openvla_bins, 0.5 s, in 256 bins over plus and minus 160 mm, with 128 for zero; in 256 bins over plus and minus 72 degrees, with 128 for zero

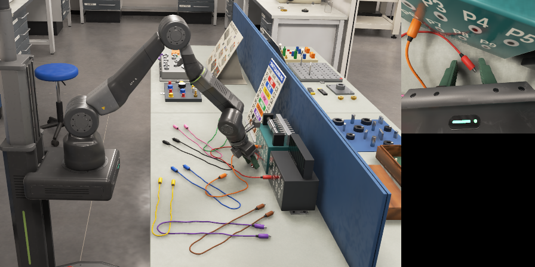R 198 112 1970, 42 68 61, 52 37 -77, 40. Base. Camera 1786, 3 -91 -41

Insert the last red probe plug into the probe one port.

128 128 128 127 128 127 0 128 128 128
